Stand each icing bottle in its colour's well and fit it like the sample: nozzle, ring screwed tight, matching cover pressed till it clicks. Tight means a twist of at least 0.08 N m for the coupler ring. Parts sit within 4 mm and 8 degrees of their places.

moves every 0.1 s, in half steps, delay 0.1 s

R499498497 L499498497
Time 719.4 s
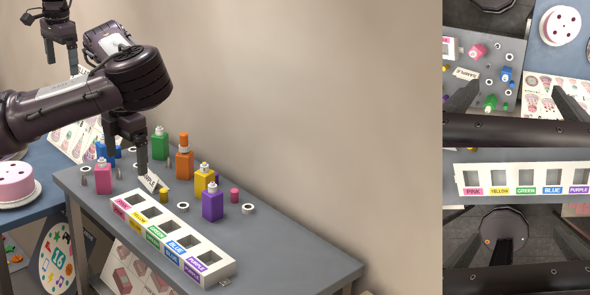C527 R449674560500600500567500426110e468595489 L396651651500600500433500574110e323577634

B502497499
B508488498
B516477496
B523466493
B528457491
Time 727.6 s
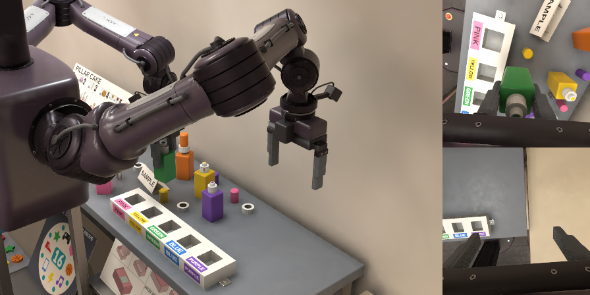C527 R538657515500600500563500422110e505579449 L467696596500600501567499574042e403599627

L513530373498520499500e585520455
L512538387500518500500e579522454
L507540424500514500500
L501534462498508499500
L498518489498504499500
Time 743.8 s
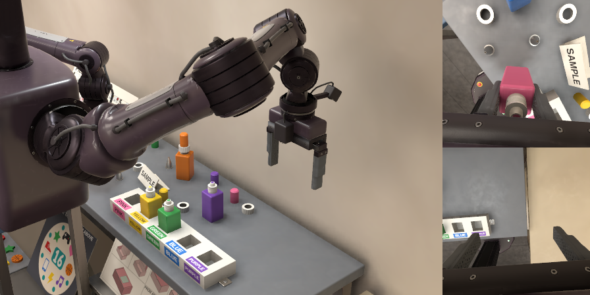C527 R538657515500600500563500422110e505580449 L422706624500600500600500504042e352615631

hold
hold
hold
hold
L507484486503490499500
L523472472503478499500
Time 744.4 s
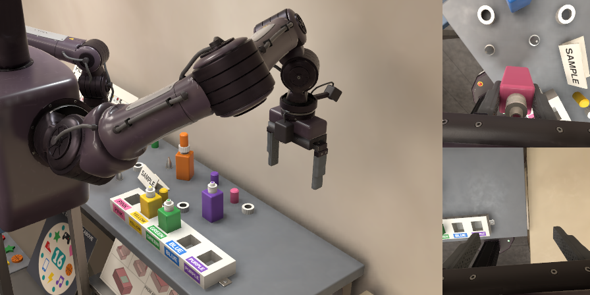C527 R538657515500600500563500422110e505580449 L422706624500600500600500504042e352615631

L551474444500464500500e568476517
L577484418500448500500e615462519
L588500407500442500500e636466512
L585514410500442500500e634484501
L558524434498456499500e598504496
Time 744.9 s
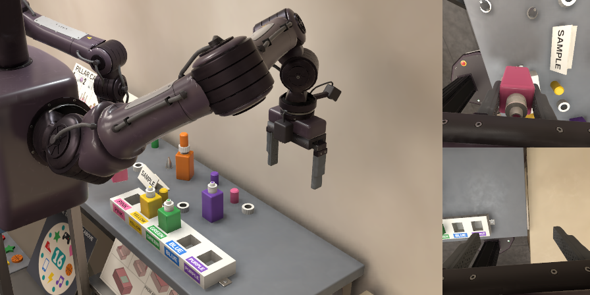C527 R538657515500600500563500422110e506579449 L437702608500600501591500541042e374608634

L528528464498472499500
L507516486499486497500
hold
hold
hold
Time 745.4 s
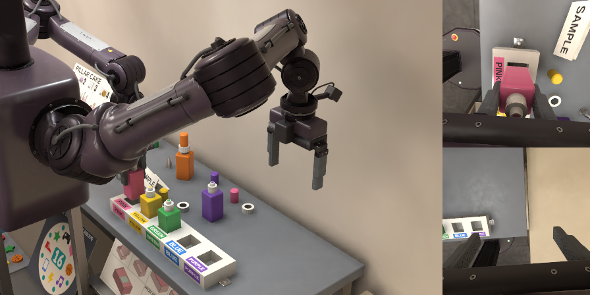C527 R538657515500600500563500422110e506580449 L446707598500600500579500562042e388610633

L500498500
hold
hold
L497498501
hold
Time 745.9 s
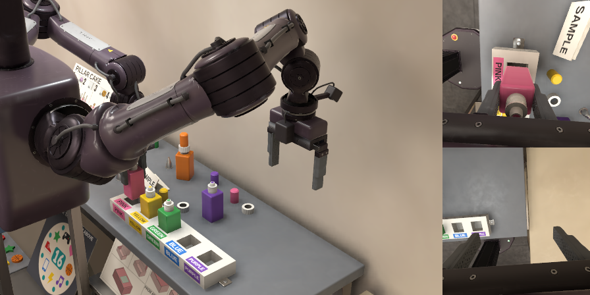C527 R538657515500600500563500422110e506580449 L446707598500600500579500562042e388610633

L498498499500498500500
L498498499
hold
L498504499
L498514499
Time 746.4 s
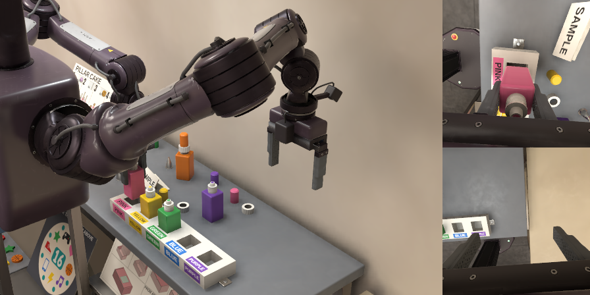C527 R538657515500600500563500422110e506580449 L446707598500600500578500562042e388610633

L498520499
L498520499
L498524499
L497530501
L496530499
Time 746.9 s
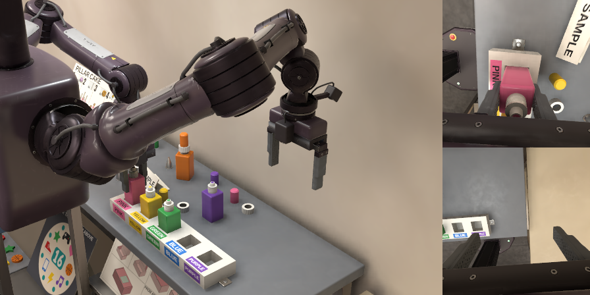C527 R538657515500600500563500422110e506580449 L446714598500600500578500562042e390613633

L498522499
L498512499
hold
hold
L498500499500500500515
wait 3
